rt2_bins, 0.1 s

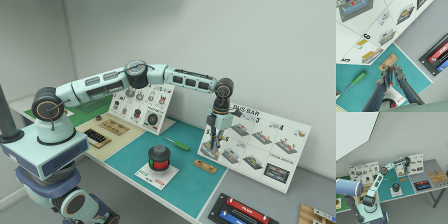R 379 -576 133, -1 -1 -100, -56 -83 1, 12. Base. Camera -367 -749 712, 76 42 -49, 51 -86 4

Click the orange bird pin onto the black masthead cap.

0 121 137 139 128 128 129 242 128 128 128
